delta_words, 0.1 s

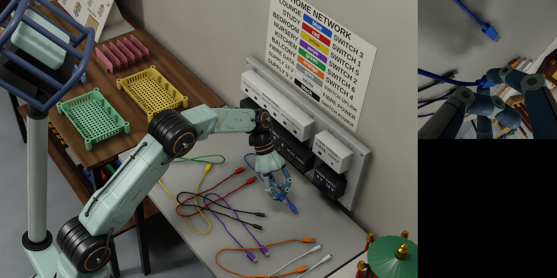R 231 1386 1168, 32 82 -48, 46 -57 -68, 20, tips 0 29 102, 12 1 143, -13 1 144. Base. Camera 1465, 0 70 72, 100 -1 0

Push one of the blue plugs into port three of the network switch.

R left 7 up 53 away 3 ccw 12 tipleft 1 close 2t500500500i477497486m523495486 B500500500
